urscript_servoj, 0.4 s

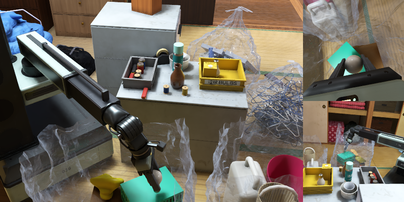R joints 87 206 15 -76 -48, 157 -781 442, 26 -22 -94, -66 -76 -1, 55. Torso joints 182. Camera -307 -1369 1343, 48 65 -59, 80 -60 0
servoj([1.5160, 0.206, 0.2613, -1.3345, -0.8311])
rq_move(128)
set_torso([0.182])

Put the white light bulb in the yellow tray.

servoj([1.5179, 0.204, 0.2668, -1.3310, -0.8338])
rq_move(130)
set_torso([0.226])
